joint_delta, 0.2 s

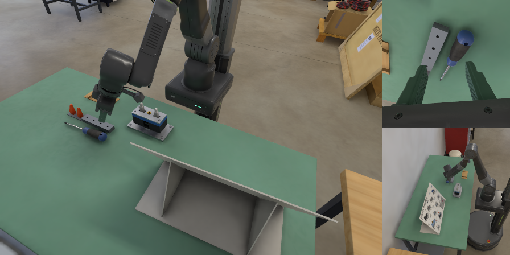R joints 1 37 104 -38 44 89, 507 -151 125, 3 -43 -90, 88 44 -18, 50. Torso joints 506. Base. Camera 852 330 612, -64 -28 -71, -46 88 7

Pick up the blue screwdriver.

R524549489401481704500 B500500500
